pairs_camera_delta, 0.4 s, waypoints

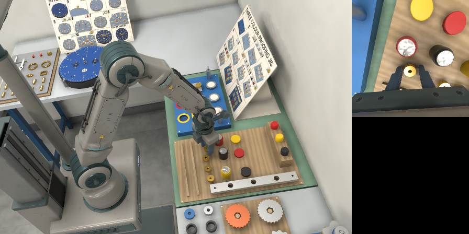R 120 118 1232, 14 64 75, 51 60 -61, 36. Base. Camera 1037, -14 -64 -75

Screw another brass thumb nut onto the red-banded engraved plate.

position x=+0 y=+1 z=+1 rotation rx=+0.1 ry=+0.0 rz=+0.0 grip=-36 | base forward=+0 left=+0 turn_left=+0.0
